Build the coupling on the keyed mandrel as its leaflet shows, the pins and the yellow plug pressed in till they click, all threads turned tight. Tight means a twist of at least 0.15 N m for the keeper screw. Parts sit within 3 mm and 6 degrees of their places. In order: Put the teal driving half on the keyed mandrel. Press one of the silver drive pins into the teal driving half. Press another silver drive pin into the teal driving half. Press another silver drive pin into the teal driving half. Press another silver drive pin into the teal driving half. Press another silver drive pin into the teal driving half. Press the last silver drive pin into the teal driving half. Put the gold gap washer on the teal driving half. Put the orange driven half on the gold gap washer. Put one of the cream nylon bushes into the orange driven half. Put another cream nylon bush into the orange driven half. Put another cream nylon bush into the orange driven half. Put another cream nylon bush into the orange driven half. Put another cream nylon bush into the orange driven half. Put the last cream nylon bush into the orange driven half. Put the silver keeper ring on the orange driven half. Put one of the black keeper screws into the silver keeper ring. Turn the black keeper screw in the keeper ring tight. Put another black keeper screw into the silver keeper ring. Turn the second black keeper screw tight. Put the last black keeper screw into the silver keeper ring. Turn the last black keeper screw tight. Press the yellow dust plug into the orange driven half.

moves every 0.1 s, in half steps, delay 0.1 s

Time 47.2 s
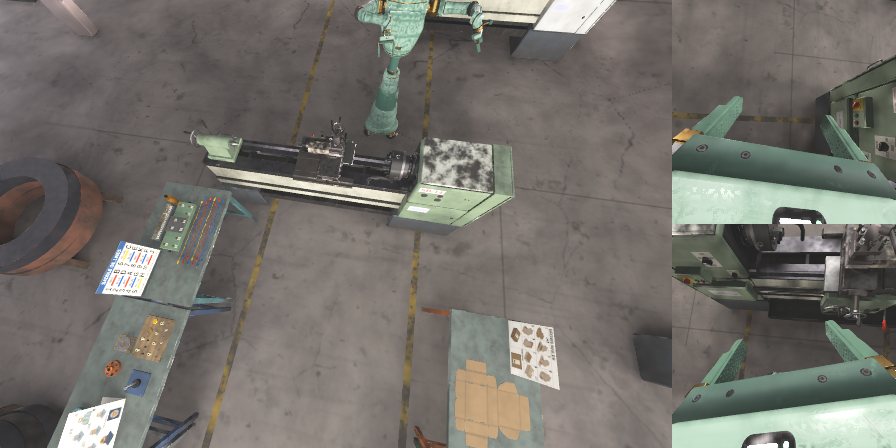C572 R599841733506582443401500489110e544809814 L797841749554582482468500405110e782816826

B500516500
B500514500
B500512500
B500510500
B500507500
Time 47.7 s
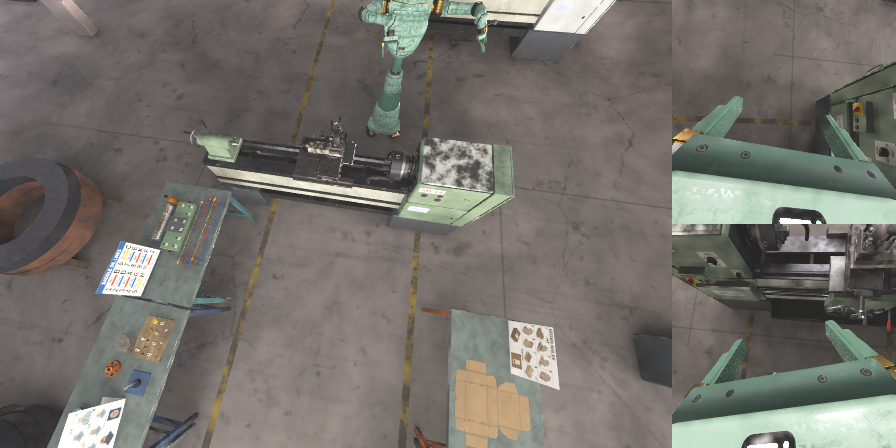C572 R607841732506582443401500489110e552809813 L805841748554582482468500405110e790816825

B500505500
hold
B500501500
B500502500
B500504500
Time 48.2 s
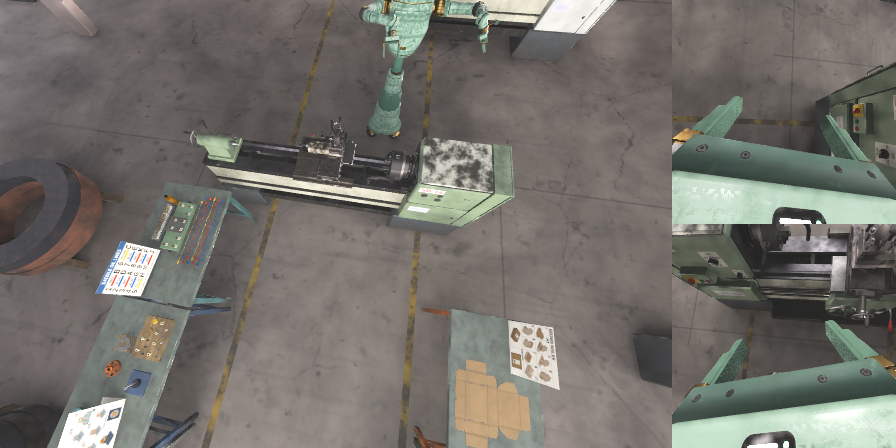C572 R609841731506582443401500489110e555809812 L806841747554582482468500405110e793816825

B500506500
B500509500
B500511500
B501513500
B501516500
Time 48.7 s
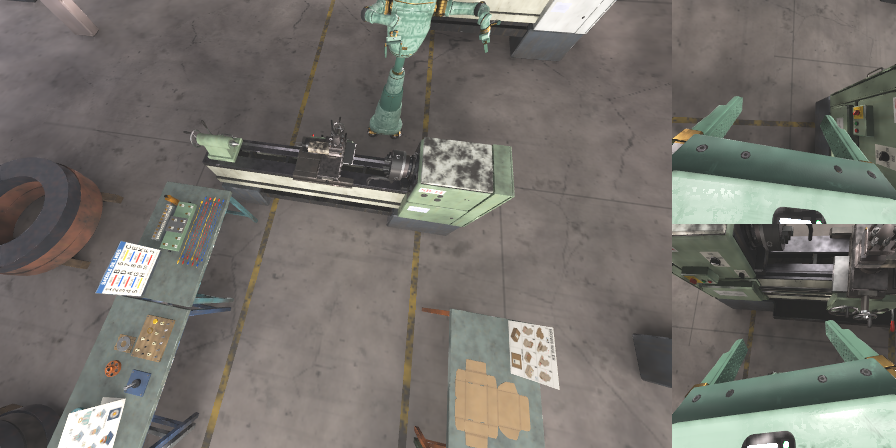C572 R613841731506582443401500489110e558809812 L811841747554582482468500405110e796816824

B500518500
B500520500
B500522501
B500524501
B501527500
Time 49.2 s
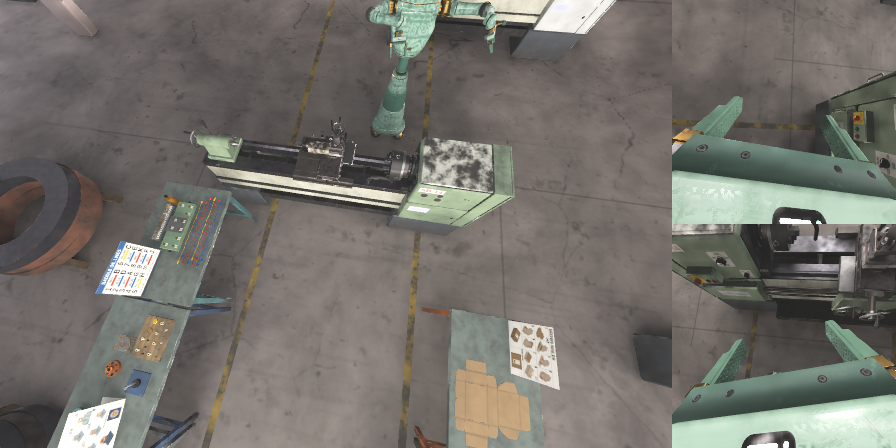C572 R624841729506582443401500489110e568809810 L821841745554582482468500405110e806816822

B501529500
B500530500
B500532500
B501534500
B501536500
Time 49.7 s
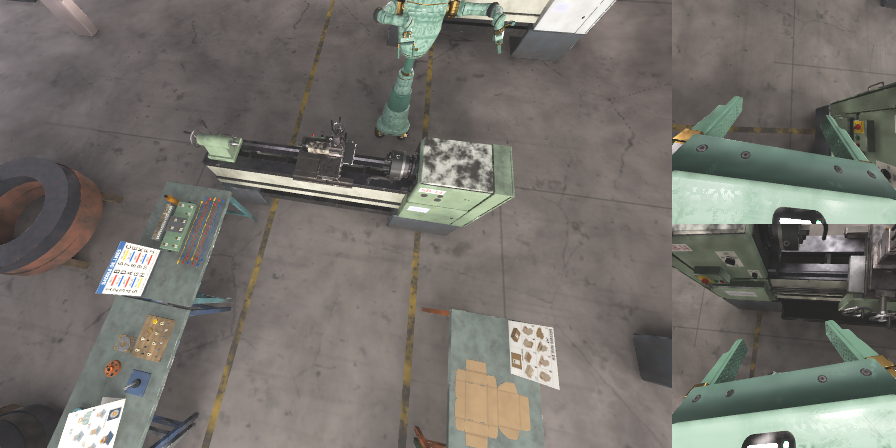C572 R640841726506582443401500489110e584809807 L837841742554582482468500405110e822816820

B500537500
B500539500
B501541501
B501542501
B501543500
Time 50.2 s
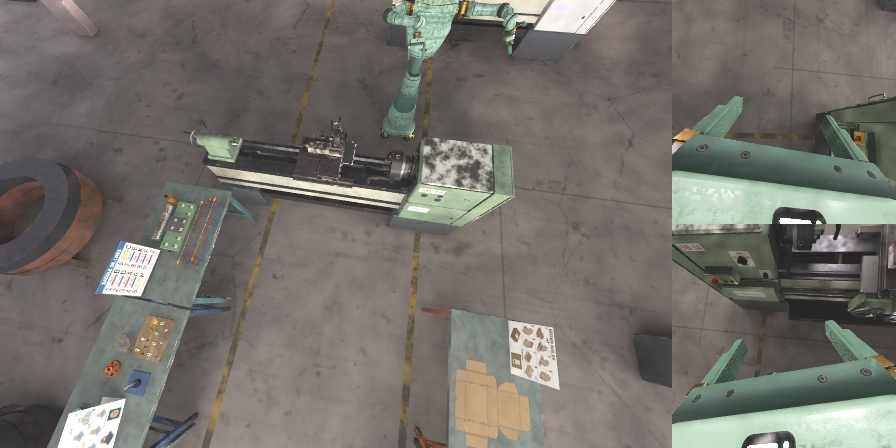C572 R661841723506582443401500489110e604809804 L858841739554582482468500405110e842816817

B501545500
B501546500
B500547500
B500548500
B501549500
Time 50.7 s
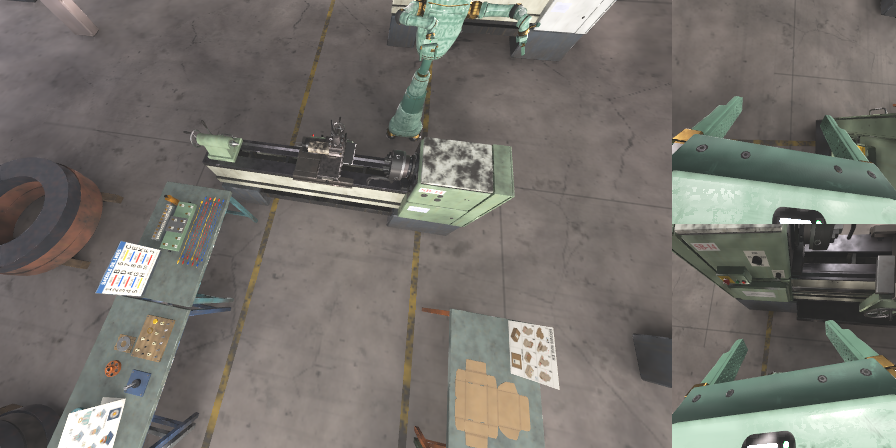C572 R685841718506582443401500489110e628809800 L883841735554582482468500405110e866816813

B501549501
B501550501
B501551500
B501551500
B501552500
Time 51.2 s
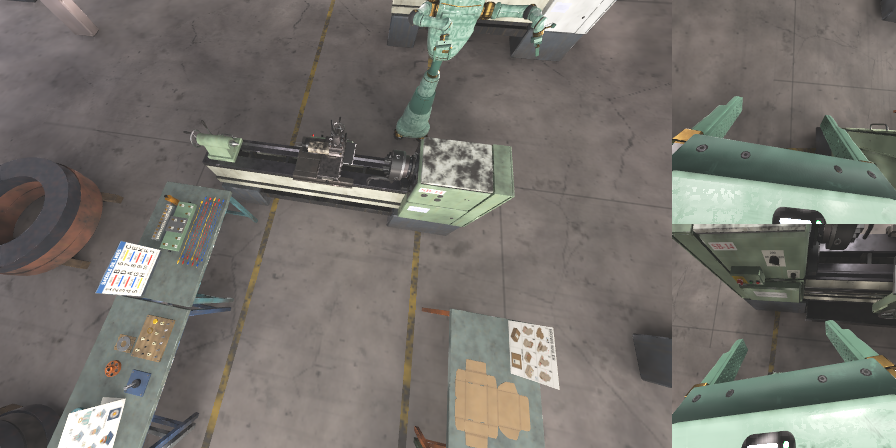C572 R712841714506582443401500489110e655809795 L910841730554582482468500405110e893816808

B501552500
B501552500
B500552501
B500552501
B501552500
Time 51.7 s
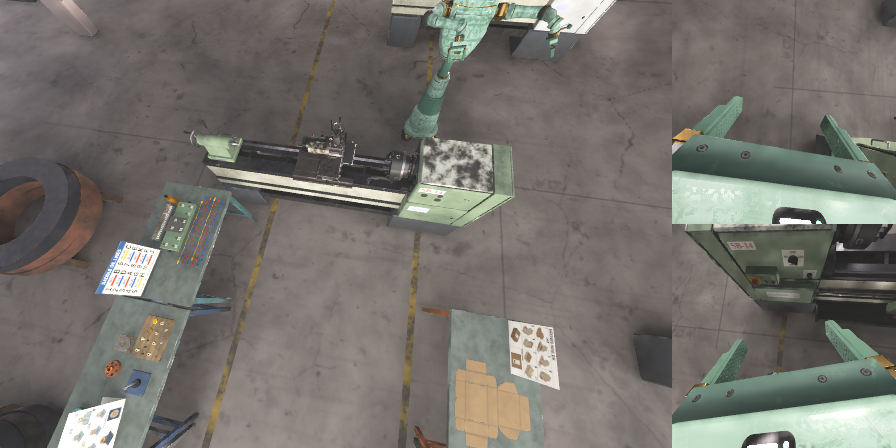C572 R740841709506582443401500489110e683809790 L938841726554582482468500405110e921816804

B501552500
B501552500
B501551500
B501550501
B501550501
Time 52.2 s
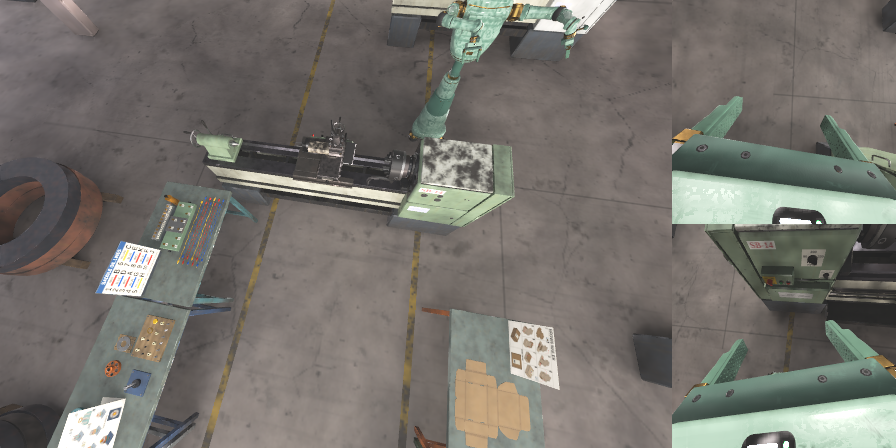C572 R768841705506582443401500489110e710809786 L965841722554582482468500405110e948816799

B501549500
B500548500
B500547500
B501546500
B501545500
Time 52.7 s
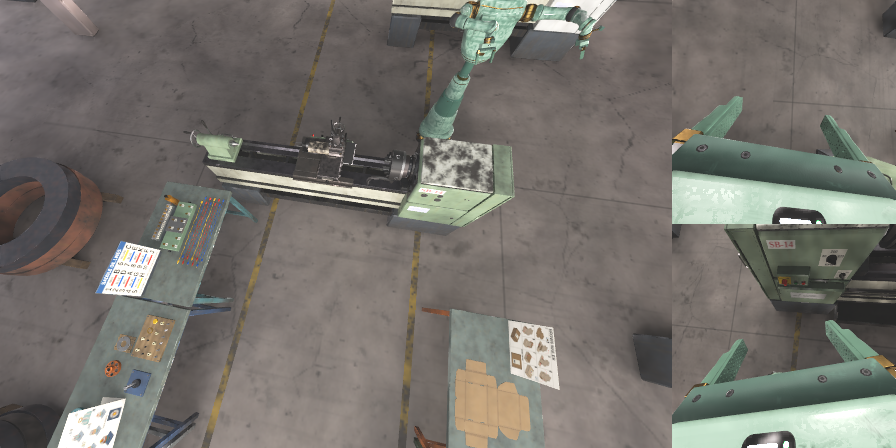C572 R796841700506582443401500488110e741809780 L994841718554582482468500405110e979816795

B501544501
B501543501
B501541500
B500539500
B500538500
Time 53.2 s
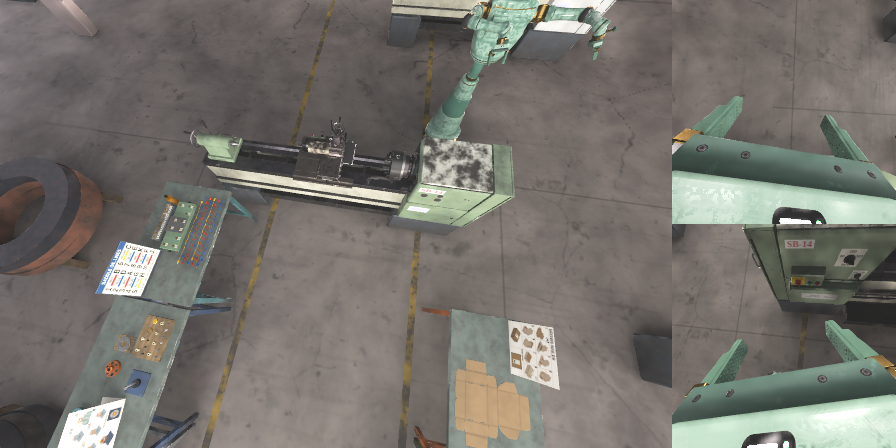C572 R817841697506582443401500488110e760809777 L999841714554582482469500405110e998816792

B501536500
B501534500
B500533500
B500531500
B501529500
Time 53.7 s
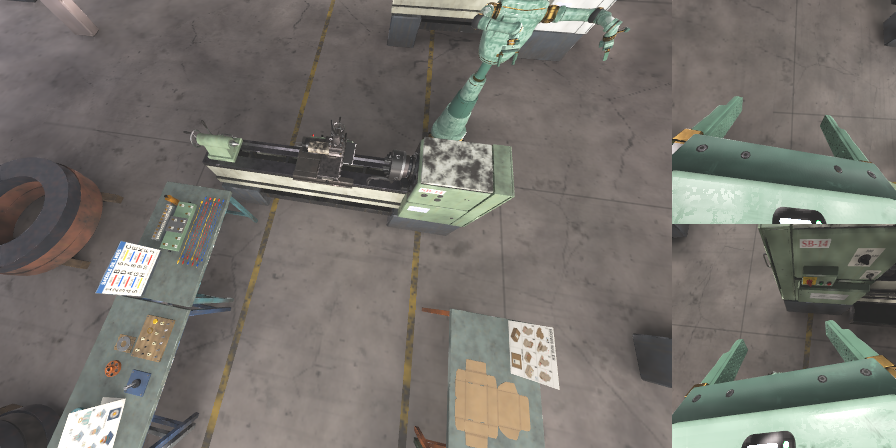C572 R835841694506582443401500488110e779809774 L999841711554582482469500405110e999816789

B501527501
B500525501
B500523500
B500520500
B500518500
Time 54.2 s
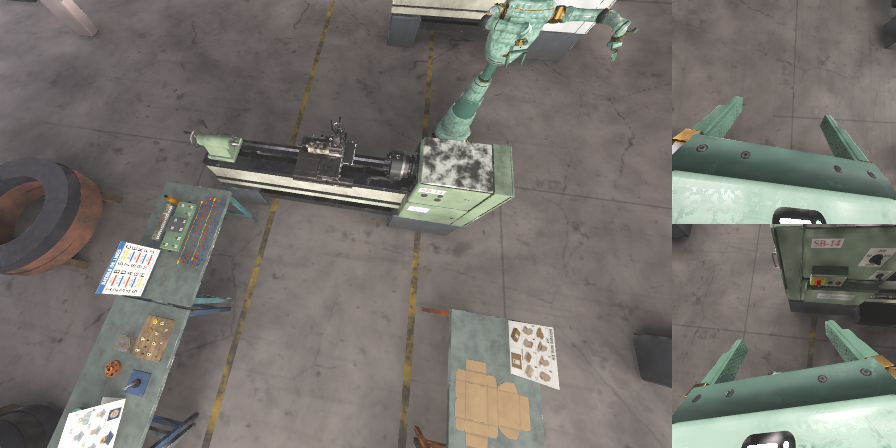C572 R849841691506582443401500488110e793809772 L999841709554582482469500405110e999816787

B501516500
B501514500
B500512500
B500510500
B500507500
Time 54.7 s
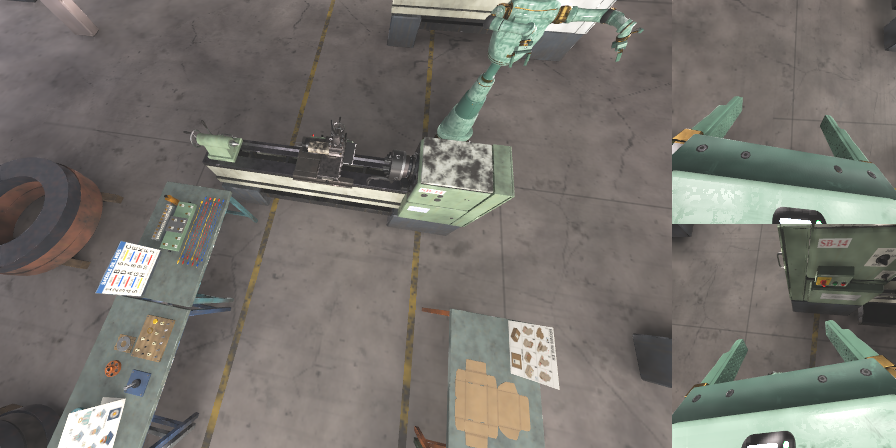C572 R857841690506582443401500488110e801809771 L999841708554582482469500405110e999816785

B500505500
hold
hold
B500501499
B500504498
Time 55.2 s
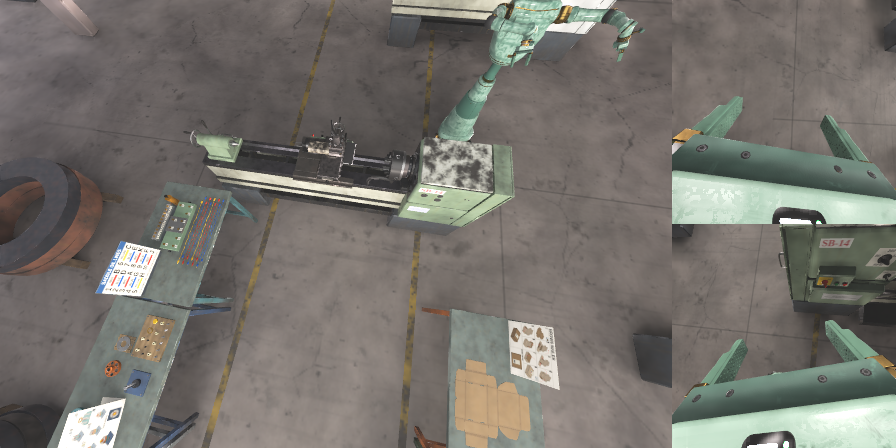C572 R858841690506582443401500488110e804809770 L999841708555582482469500405110e999816785

B500506496
B500507495
B500508494
B500510493
B500512492
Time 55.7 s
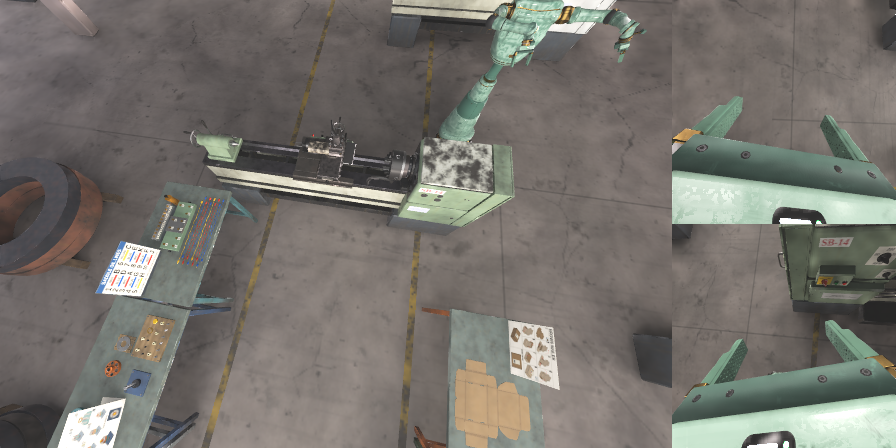C572 R860841690505582443401500490110e806809771 L999841705554582481467500406110e999816783

B500514491
B500516489
B500518488
B500519487
B500520486
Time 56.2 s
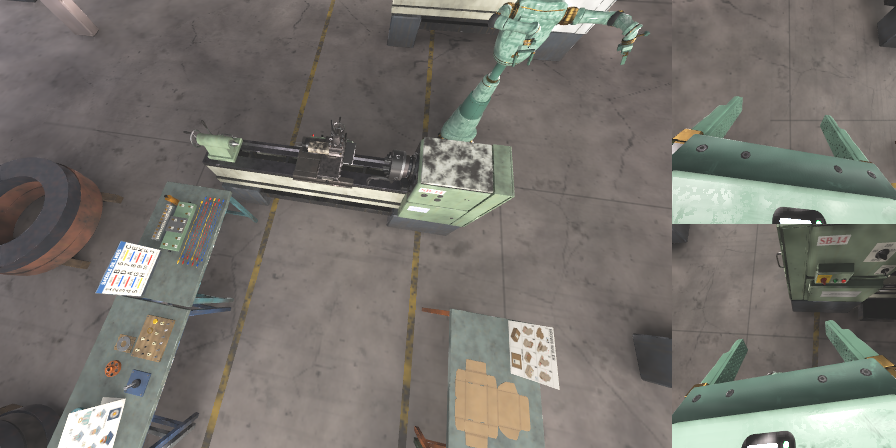C572 R863841691503582443400500494110e812809774 L999841698553582479463500407110e999816777

B501522485
B501524484
B500526483
B500527482
B501529481
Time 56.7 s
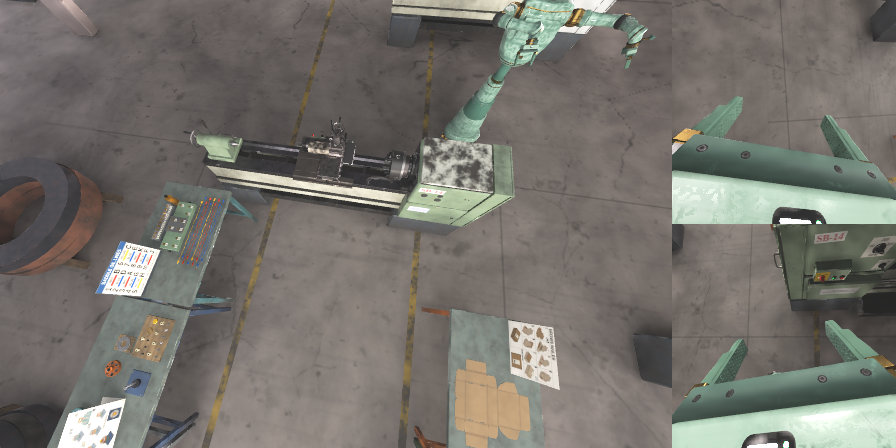C572 R867841692500582443400500500110e821809778 L999841687552582476458500409110e999816766

B501530480
B500531479
B500533478
B501534477
B501536476
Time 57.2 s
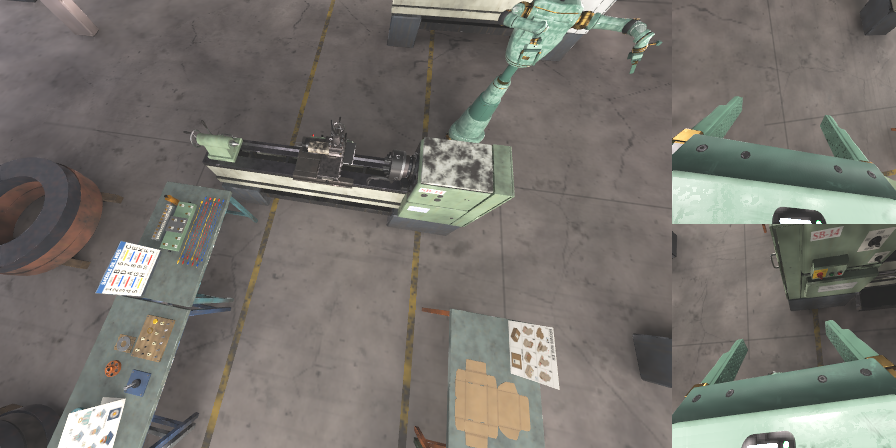C572 R873841693495582443400500508110e834809782 L999841672550582472451500413110e999816752

B501537475
B501538475
B501539474
B501540473
B501542472
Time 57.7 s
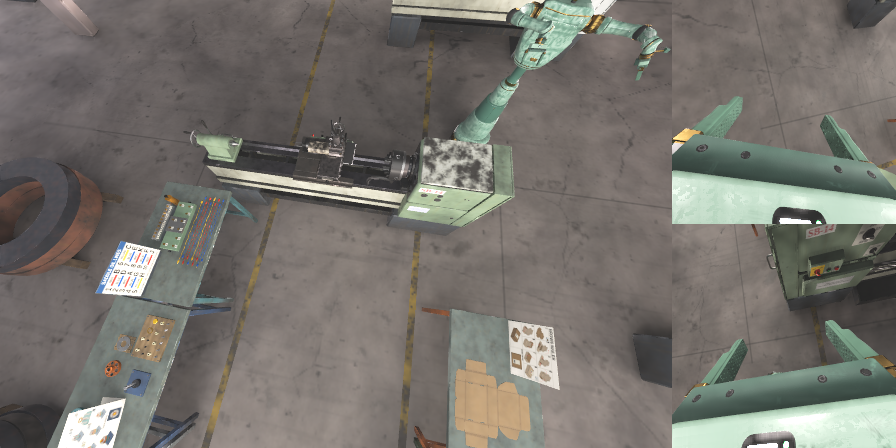C572 R881841693490582444401500517110e849809785 L999841653547582467443500418110e999816734

B501543471
B501544471
B501545470
B501545469
B501546469
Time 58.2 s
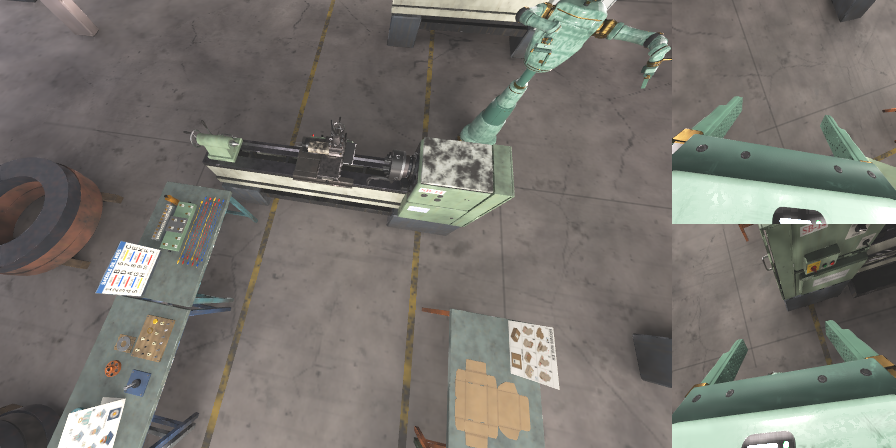C572 R889841693484582445404500528110e868809788 L999841632543582462434500425110e999816711

B502547469
B502548468
B501549467
B501549467
B502550467
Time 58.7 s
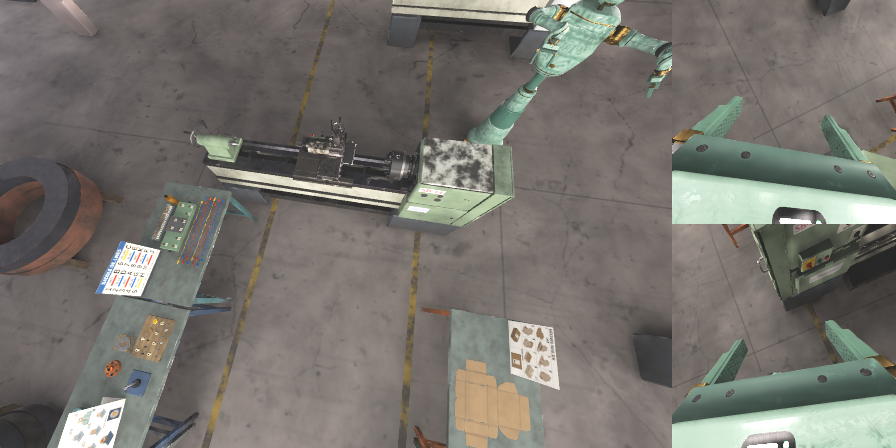C572 R898841691477582447408500539110e889809788 L999841608538582458425500433110e999816685

B502550467
B501550466
B501551466
B502552465
B502552465
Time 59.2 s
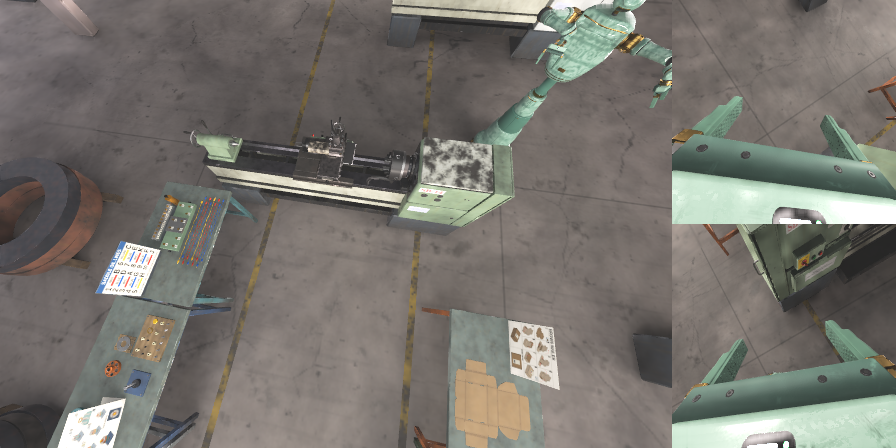C572 R909841688470582451414500552110e915809784 L999841580532582452417500444110e999816650

B501552465
B501552465
B502552465
B502552465
B502552465
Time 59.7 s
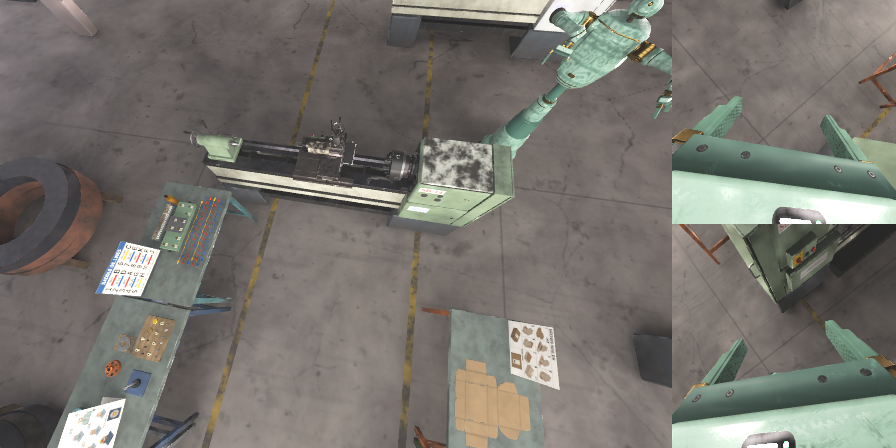C572 R918841683464582455422500563110e937809778 L999841555525582449410500456110e999816619

B502552465
B502552466
B501552466
B501551465
B502551465
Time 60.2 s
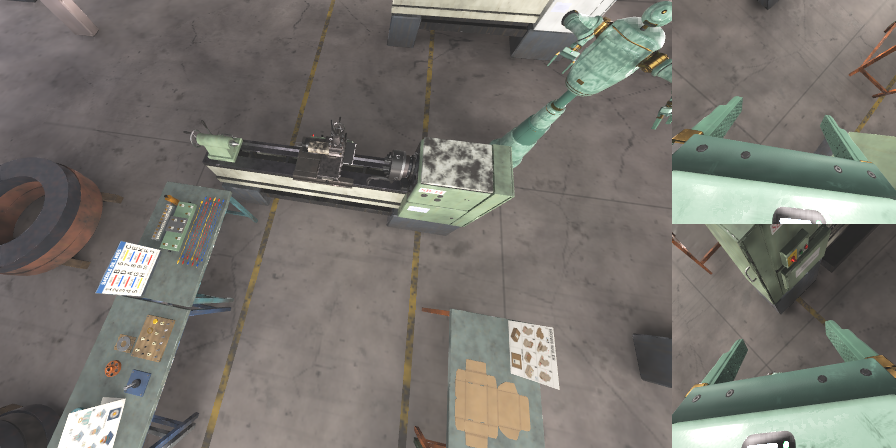C572 R926841678459582460430500571110e954809771 L999841532519582446406500467110e999816594

B502551466
B501551467
B501550467
B502549467
B502548467
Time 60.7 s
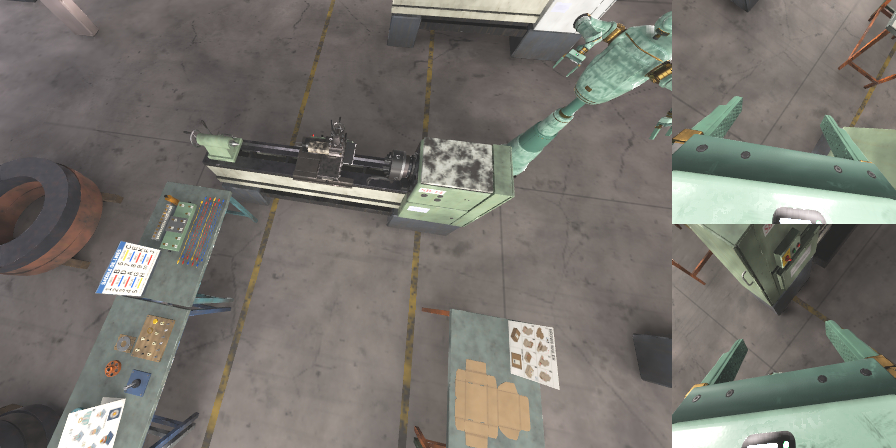C572 R934841671454582466440500580110e973809761 L999841510512582444402500479110e999816564

B501548468
B501547468
B502547469
B501546469
B501545470
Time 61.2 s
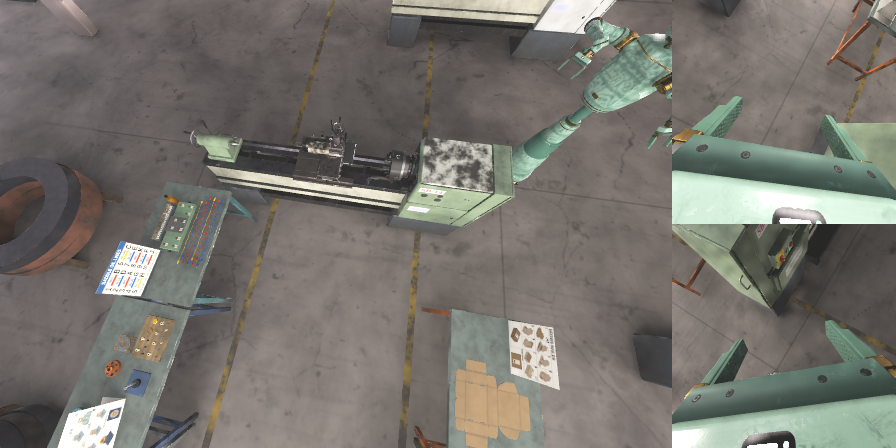C572 R940841665450582471450500586110e990809748 L999841491505582443400500491110e999816537

B501544471
B501543471
B501542472
B501540473
B501539473
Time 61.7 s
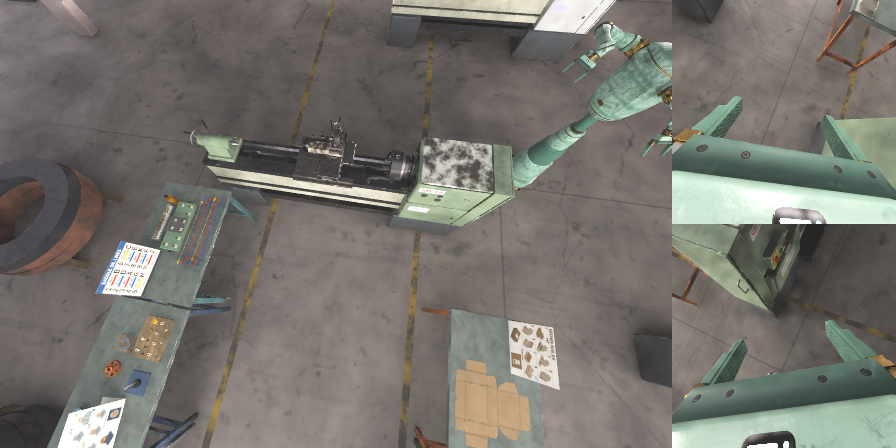C572 R945841658447582477459500591110e999809735 L999841474499582443400500502110e999816513

B501539474
B501537475
B501536476
B501535477
B501533478
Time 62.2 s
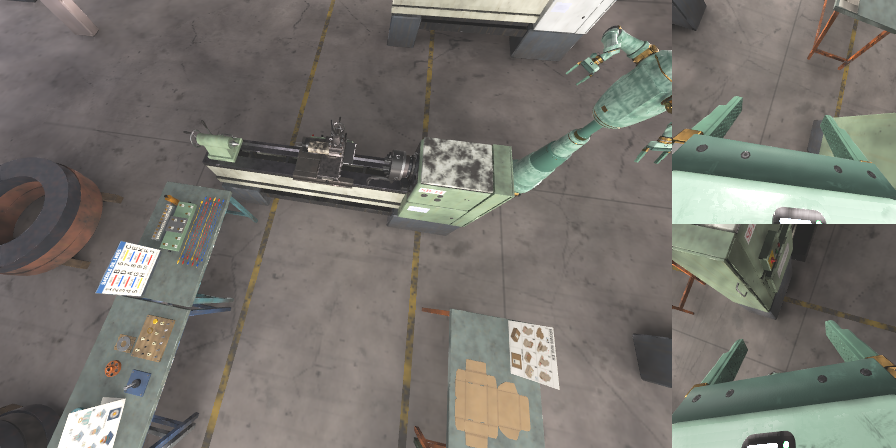C572 R948841652446582482468500595110e999809723 L999841462494582443401500511110e999816494

B500532479
B500530480
B501529480
B501528481
B500526483
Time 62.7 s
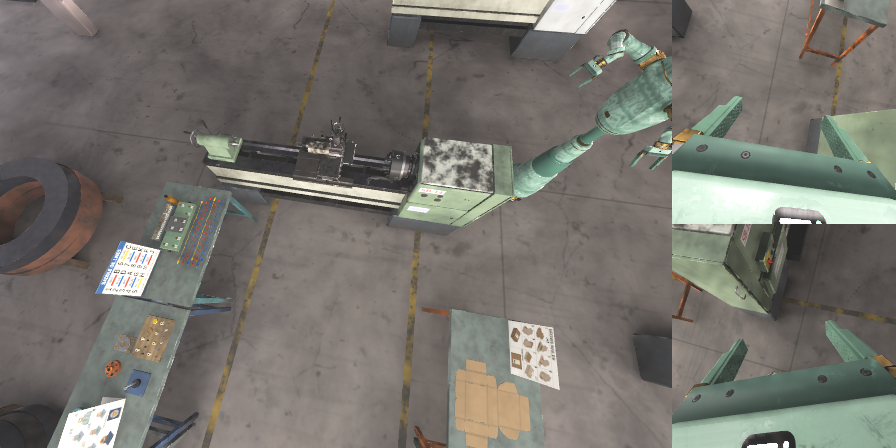C572 R951841646444582486476500597110e999809712 L994841453489582444402500519110e999816478

B500524484
B500522485
B500521486
B501520487
B501518488
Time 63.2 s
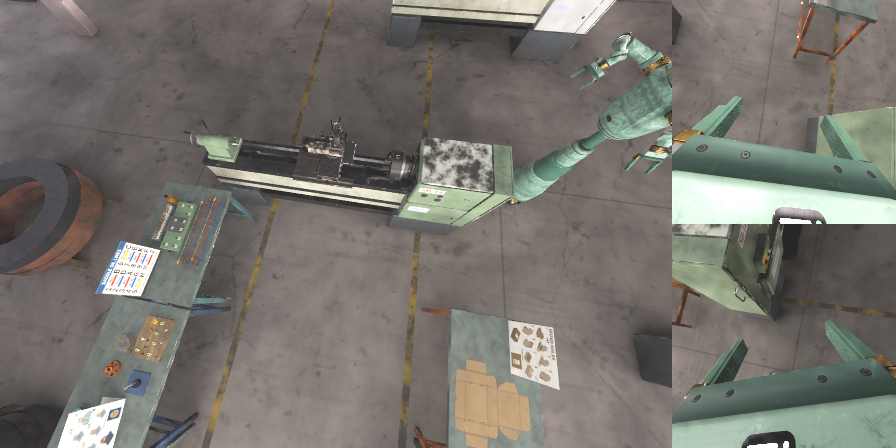C572 R953841642444582490481500598110e999809703 L984841446486582444403500525110e999816467

B500516489
B500514490
B500513491
B500511493
B500509494
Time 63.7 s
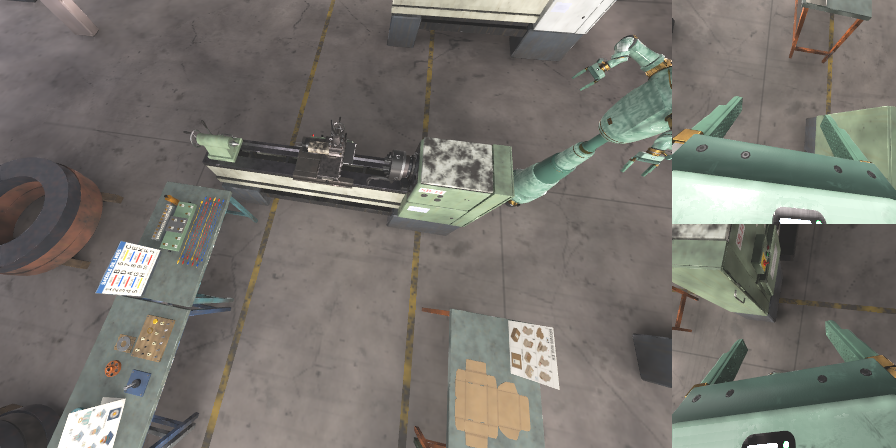C572 R954841639443582492485500599110e999809697 L978841442484582445404500528110e999816460

B500508495
B500506496
B500504497
hold
hold
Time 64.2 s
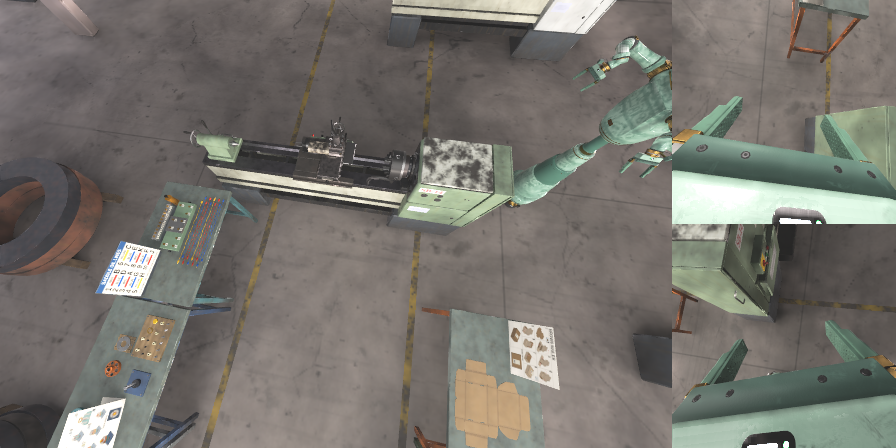C572 R954841638443582493487500599110e999809694 L975841441483582445405500530110e999816457

hold
hold
hold
hold
B500501500
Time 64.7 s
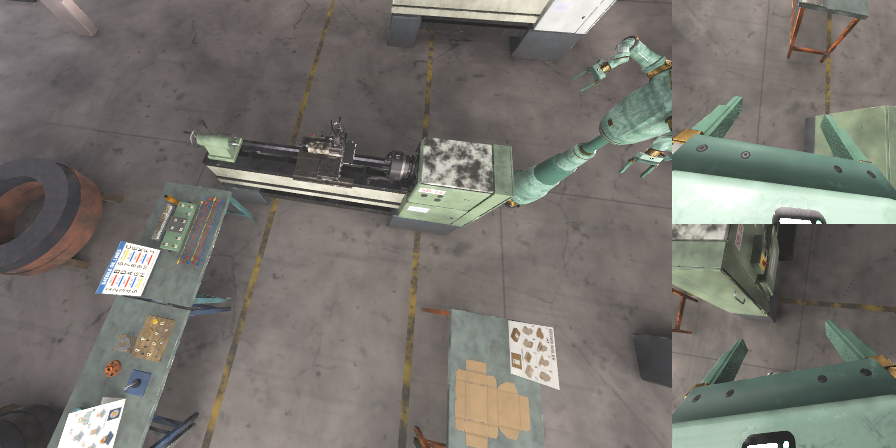C572 R954841638443582493487500599110e999809694 L975841441483582445405500530110e999816457

B501503500
B502506500
B502509500
B503512500
B504514500
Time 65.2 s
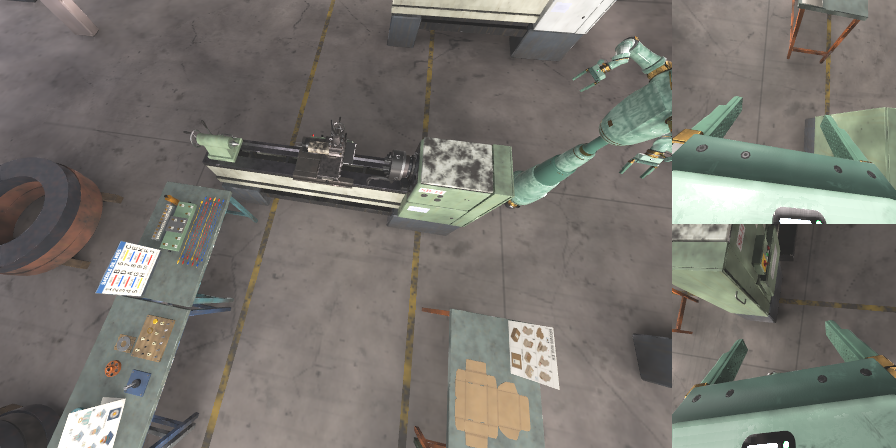C572 R953841636443582493487500599110e999809692 L974841438483582445405500530110e999816454

B505517499
B505519499
B506522500
B507524500
B507527499
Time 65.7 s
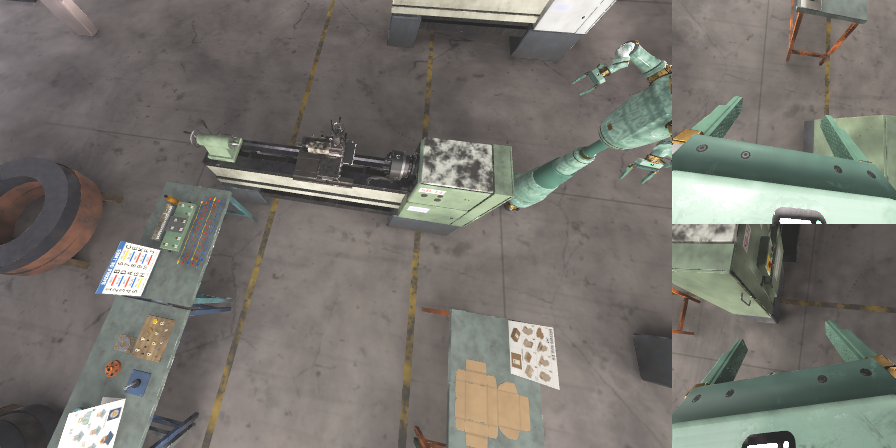C572 R949841626443582493487500599110e999809683 L970841429483582445405500530110e999816445

B507529499
B508531500
B509534500
B510536499
B511538499
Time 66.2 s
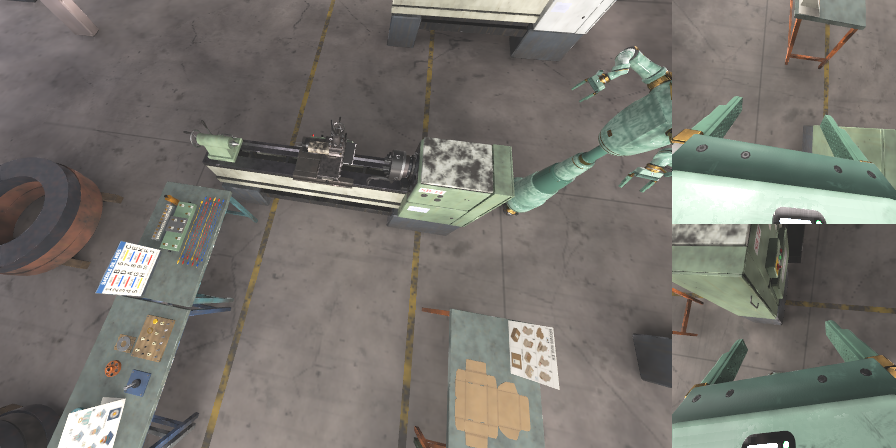C572 R943841610443582493487500599110e999809668 L963841413483582445405500530110e999816430

B511540500
B511542500
B512544499
B513546499
B513548499
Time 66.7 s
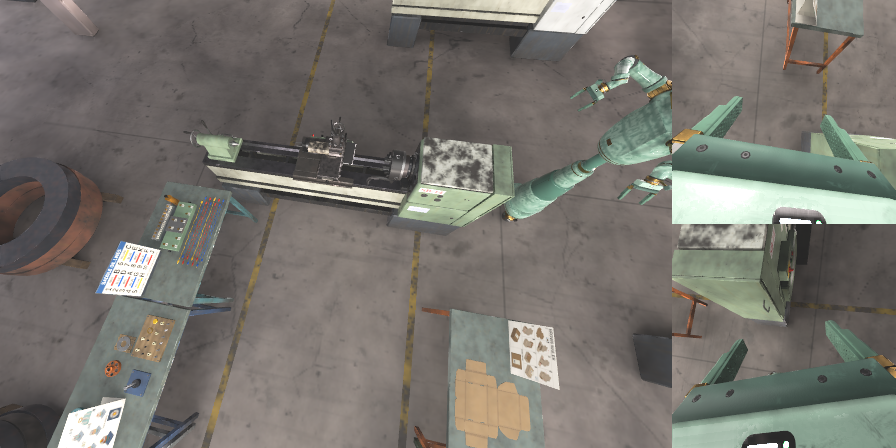C572 R934841589443582493487500599110e999809647 L953841391483582445405500530110e999816409

B513550499
B514551499
B515552499
B515554499
B515555500
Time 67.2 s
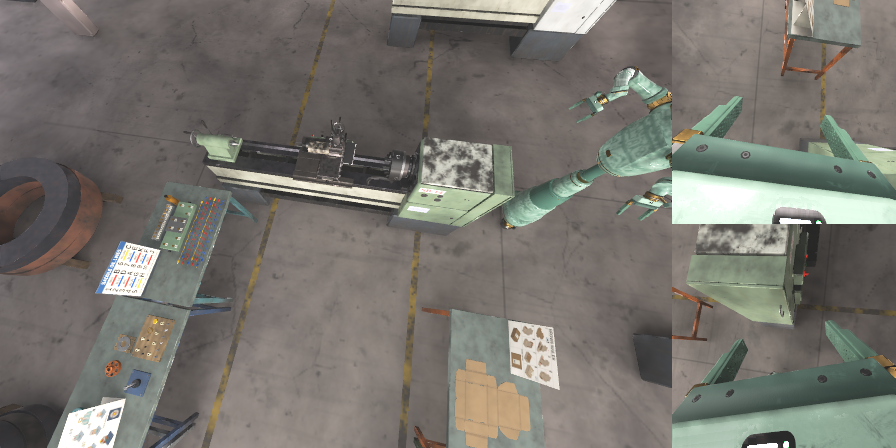C572 R923841563443582493488500599110e999809621 L941841366483582445405500531110e999816383

B515556500
B515557499
B516558499
B516559499
B516560499
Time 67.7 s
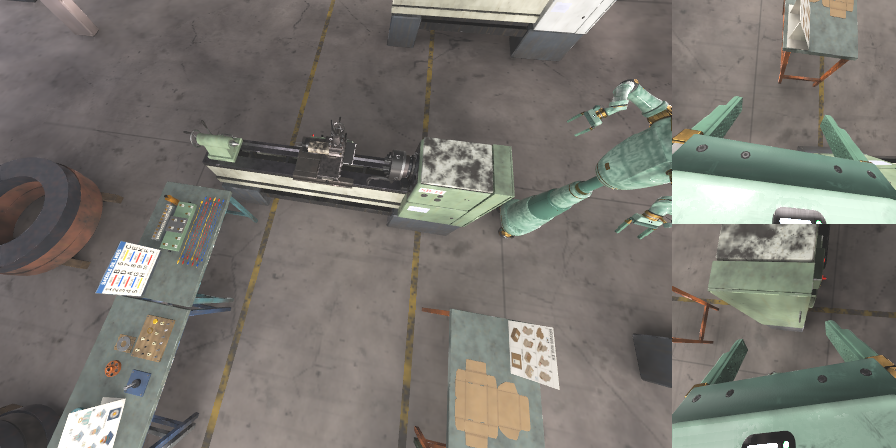C572 R910841534443582493488500599110e991809592 L929841336482582445405500531110e999816354

B516561499
B517561499
B517561499
B517562499
B516562499
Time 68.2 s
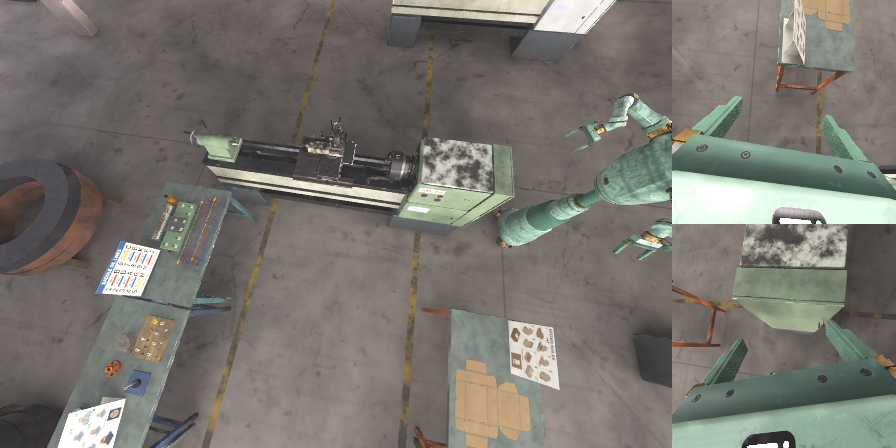C572 R897841503443582494488500599110e978809561 L915841305482582446405500531110e993816323

B516562499
B517561499
B517561499
B517561499
B517561499
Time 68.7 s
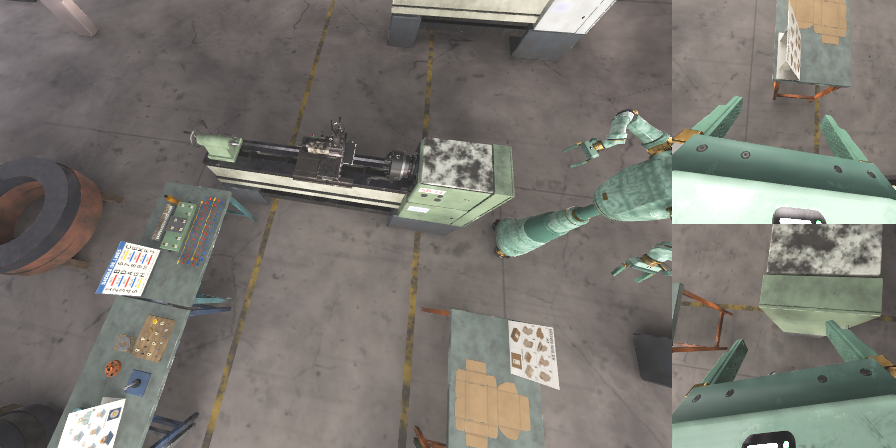C572 R883841472443582494489500599110e965809530 L900841274482582446405500532110e979816292

B516560499
B516560499
B516559499
B516557499
B515557499
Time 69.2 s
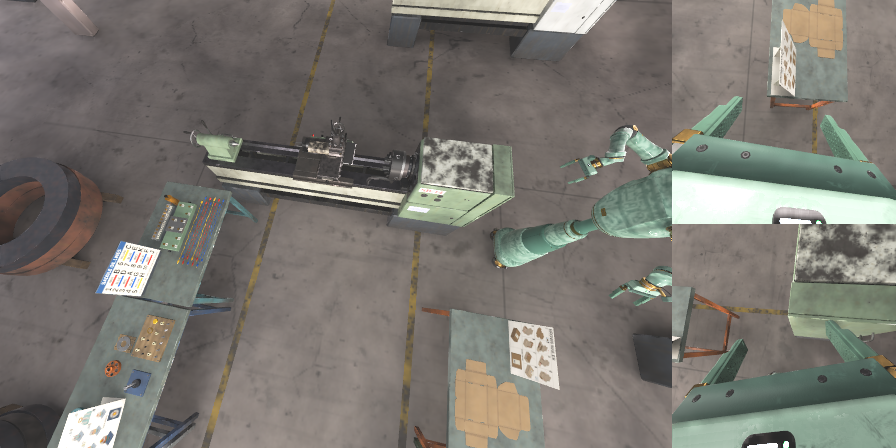C572 R870841441443582494489500599110e952809499 L887841244482582446405500532110e965816261

B515556499
B515554499
B514553500
B514552500
B514550499
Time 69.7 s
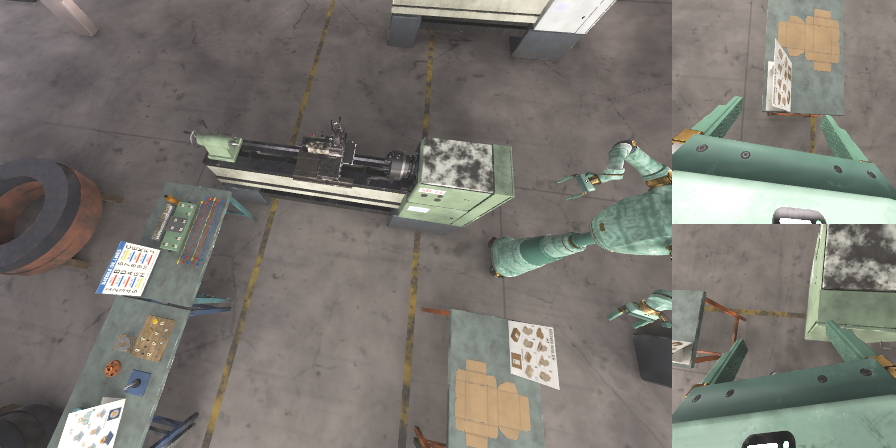C572 R858841414443582494489500599110e940809471 L874841216482582446405500532110e952816233

B513548499
B513547499
B512545499
B511543499
B511541499
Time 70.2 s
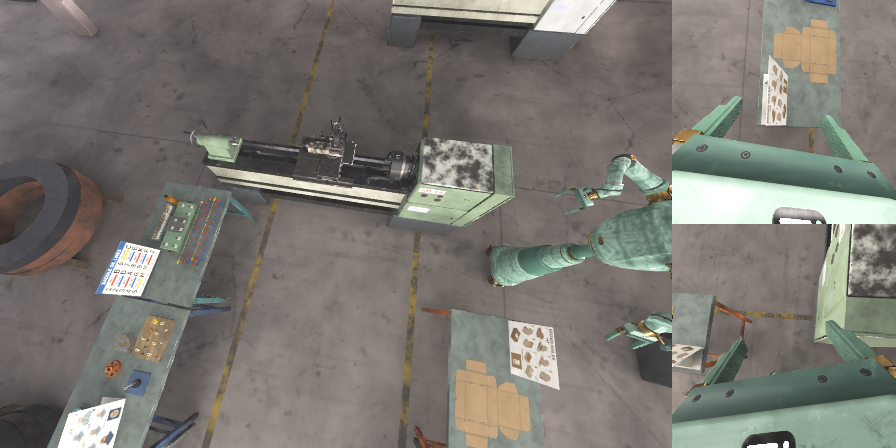C572 R846841388443582494490500599110e927809442 L861841190482582446405500533110e939816204

B511539500
B510537500
B509535499
B509533499
B509530500
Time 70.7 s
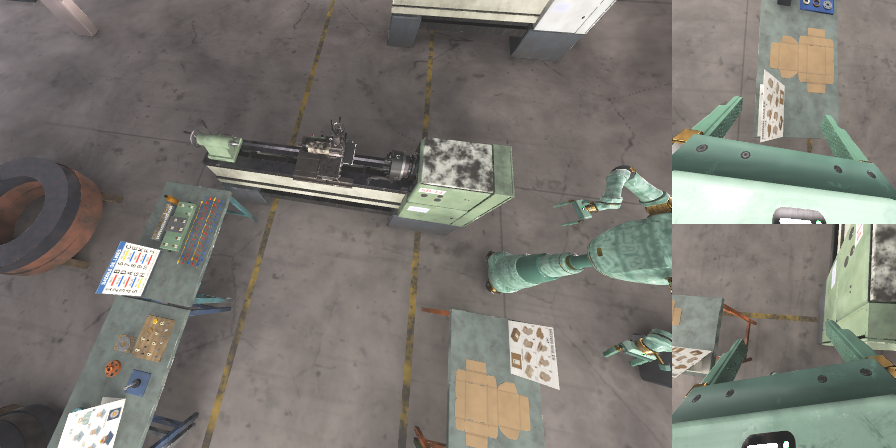C572 R839841371443582495490500599110e921809427 L853841174481582446406500533110e932816189

B508528500
B507525499
B506523499
B505521500
B505518500
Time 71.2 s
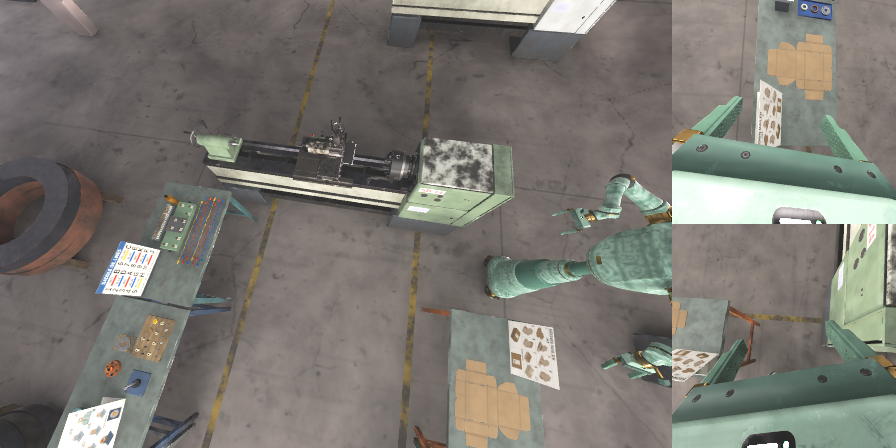C572 R832841357443582495490500599110e914809411 L847841160481582446406500533110e924816173

B504515500
B503512500
B503510500
B502507500
B501505500
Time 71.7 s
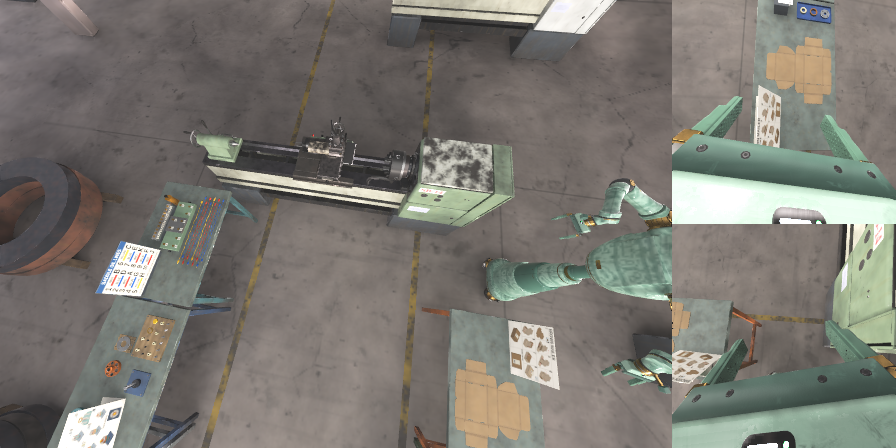C572 R830841352443582495490500599110e911809405 L844841154481582446406500533110e922816167

hold
hold
hold
hold
hold
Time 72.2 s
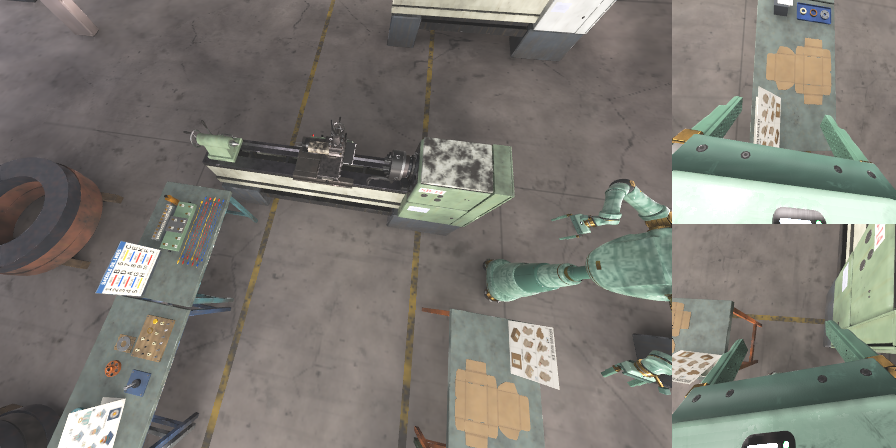C572 R830841351443582495490500599110e911809404 L844841153481582446406500533110e922816166

hold
hold
hold
B501500500
B502500500
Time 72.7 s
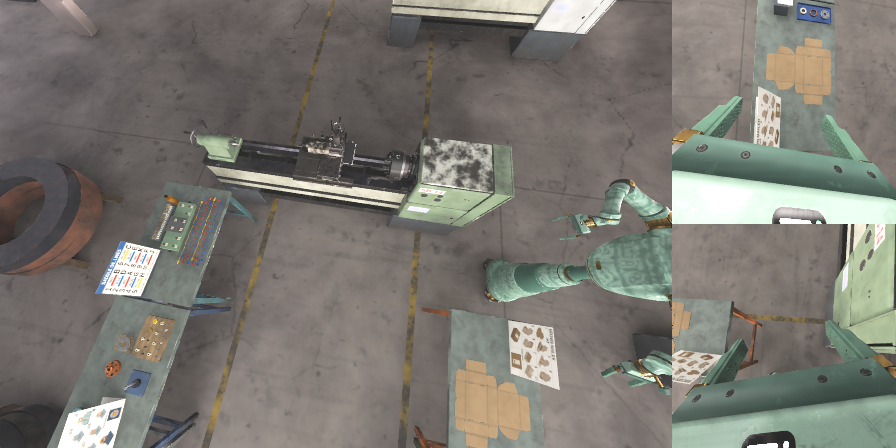C572 R830841351443582495490500599110e911809405 L844841153481582446406500533110e922816166

B502500500
B503500500
B504500500
B505500500
B505500500
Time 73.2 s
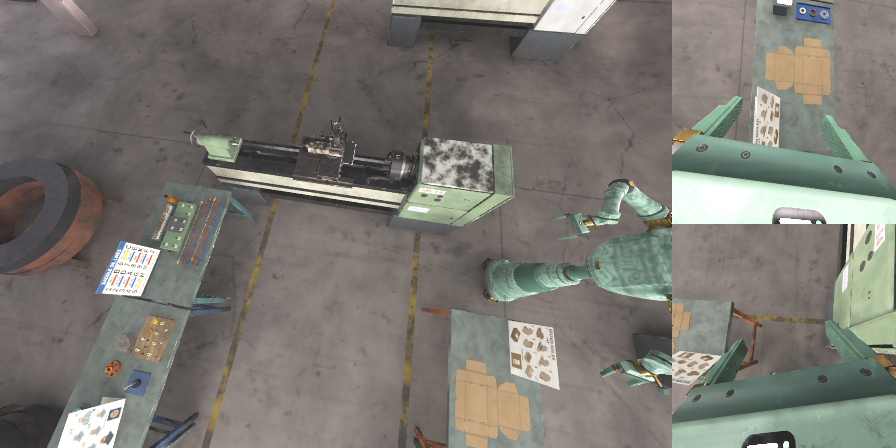C572 R828841351443582495490500599110e909809405 L842841153481582446406500533110e920816167

B506500500
B507500500
B508500500
B508500500
B509500500
